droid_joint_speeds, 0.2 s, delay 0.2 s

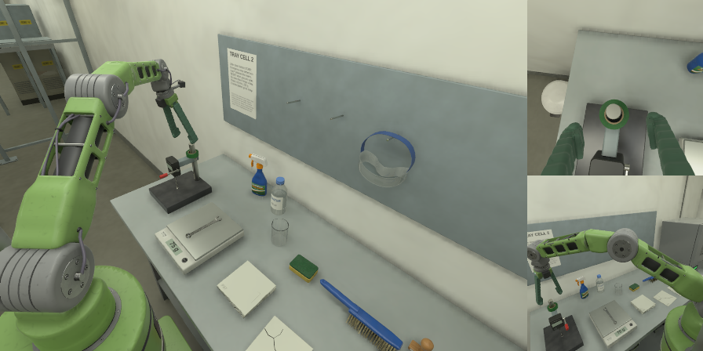R joints -46 51 49 -9 67 34, 660 551 316, 25 6 -97, 26 -96 1, 92. Torso joints 141. Camera 168 -497 883, 56 59 -58, 73 -68 2

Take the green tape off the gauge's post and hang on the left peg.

[0.00, -0.01, 0.02, 0.00, -0.01, 0.01, 0.34, 0.000]
